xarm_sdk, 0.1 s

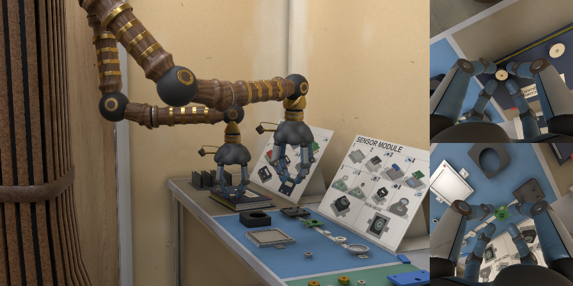R 719 -88 159, -1 1 -100, 92 39 0, 40, tips 0 -30 179, 30 0 179, 0 29 178, -30 0 179. L 544 109 57, 0 -1 -100, -64 77 -1, 34, tips 0 27 179, 27 0 178, 0 -27 179, -27 0 178. Base. Camera 419 -1686 525, 3 99 -16, 100 -3 0
right.set_servo_cartesian([719.4, -88.1, 159.2, -179.9, -0.8, 113.2])
right.set_gripper_position(172)
right.move_thumb(0.0, -30.0, 179.1)
right.move_index(30.1, -0.1, 178.7)
right.move_middle(0.0, 29.2, 178.4)
right.move_ring(-29.7, 0.0, 179.1)
left.set_servo_cartesian([543.9, 109.1, 57.4, -179.6, -0.2, -140.2])
left.set_gripper_position(150)
left.move_thumb(0.0, 27.0, 178.8)
left.move_index(26.9, 0.3, 178.5)
left.move_middle(-0.4, -27.0, 178.8)
left.move_ring(-26.7, 0.3, 178.5)
base.move(0.0, 0.0, 0.0)

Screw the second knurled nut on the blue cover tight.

right.set_servo_cartesian([719.5, -88.1, 159.2, -179.9, -0.8, 113.2])
right.set_gripper_position(174)
right.move_thumb(0.0, -29.9, 179.2)
right.move_index(30.5, -0.1, 179.0)
right.move_middle(0.0, 29.5, 178.6)
right.move_ring(-29.3, 0.0, 179.1)
left.set_servo_cartesian([544.4, 110.0, 56.8, -180.4, -0.1, -116.2])
left.set_gripper_position(146)
left.move_thumb(0.0, 26.5, 178.2)
left.move_index(27.1, 0.3, 178.5)
left.move_middle(-0.5, -26.8, 178.1)
left.move_ring(-27.0, 0.3, 178.6)
base.move(-0.1, 0.0, 0.0)
